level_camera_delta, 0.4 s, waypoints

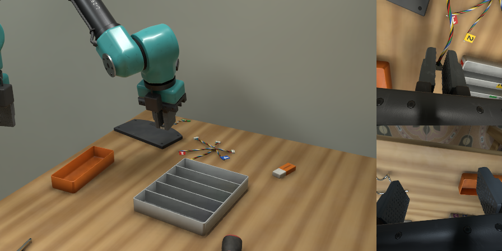R -373 382 827, 0 100 0, 15 0 99, 94. L -46 430 999, 10 97 22, 90 1 -44, 13. Camera 1352, 1 40 91, 100 -2 0

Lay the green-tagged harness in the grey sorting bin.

R500500500 L508501447500569500487
